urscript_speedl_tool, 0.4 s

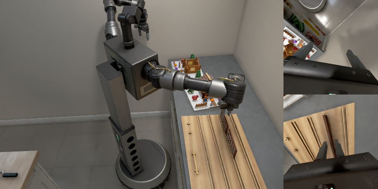R 453 1062 915, 0 100 0, 100 0 -3, 24. L -65 856 1699, 0 100 0, -56 0 83, 110. Base. Camera 1189, -7 67 74, 100 10 0

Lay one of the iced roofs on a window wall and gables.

speedl(in_tool([0.000, -0.002, 0.024, -0.01, 0.01, 0.00]), a=5) # right
rq_move(198) # right
speedl(in_tool([0.000, 0.000, 0.000, 0.00, 0.00, 0.00]), a=5) # left
rq_move(0) # left
set_base([0.000, 0.000, 0.000])
